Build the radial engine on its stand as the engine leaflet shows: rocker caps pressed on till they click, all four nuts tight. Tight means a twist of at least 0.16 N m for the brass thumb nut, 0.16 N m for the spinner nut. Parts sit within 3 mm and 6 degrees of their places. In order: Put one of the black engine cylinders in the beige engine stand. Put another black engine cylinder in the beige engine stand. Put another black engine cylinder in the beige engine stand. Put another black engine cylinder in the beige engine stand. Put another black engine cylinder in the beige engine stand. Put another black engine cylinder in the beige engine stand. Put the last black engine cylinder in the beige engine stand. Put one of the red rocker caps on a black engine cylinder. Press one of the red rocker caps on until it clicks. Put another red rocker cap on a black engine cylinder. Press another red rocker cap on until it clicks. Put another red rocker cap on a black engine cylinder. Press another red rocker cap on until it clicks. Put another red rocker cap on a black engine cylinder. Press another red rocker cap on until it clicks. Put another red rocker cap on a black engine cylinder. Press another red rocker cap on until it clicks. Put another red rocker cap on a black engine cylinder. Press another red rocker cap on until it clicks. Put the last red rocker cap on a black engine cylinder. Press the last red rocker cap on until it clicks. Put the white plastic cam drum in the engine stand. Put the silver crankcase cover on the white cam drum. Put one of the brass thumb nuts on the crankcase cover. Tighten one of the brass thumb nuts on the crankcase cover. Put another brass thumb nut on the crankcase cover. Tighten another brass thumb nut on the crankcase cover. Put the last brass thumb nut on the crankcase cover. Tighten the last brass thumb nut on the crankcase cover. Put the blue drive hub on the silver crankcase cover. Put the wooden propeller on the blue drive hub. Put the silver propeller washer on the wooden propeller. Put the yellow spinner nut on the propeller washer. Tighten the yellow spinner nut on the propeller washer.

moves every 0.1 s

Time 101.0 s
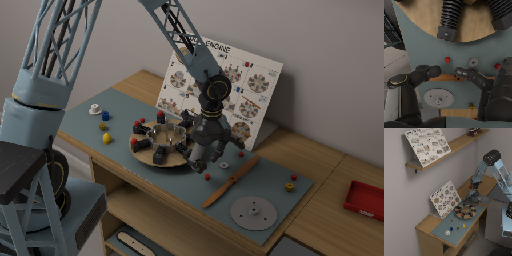C536 R514726507499600500565501576027t500474658i530622659m500524660r470625657e452560486

R499513500
hold
hold
hold
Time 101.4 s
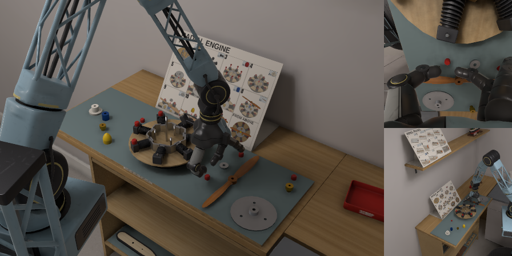C536 R514727507500600500564500577027t500474658i530622659m500524660r470625657e454562487

R499511500
R499522500t500503500i500503498m500498500
R500526500t500506500m500494500
R500522500
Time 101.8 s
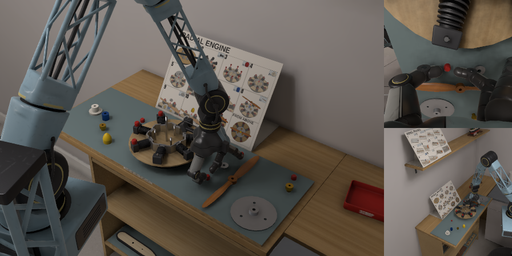C536 R514736507500600500564501577020t500477658i530624658m500521661r470625657e459565490

R499513500t500504500m500494500
Rt500503500m500494500
Rm500495500
Rt500499499m500499499
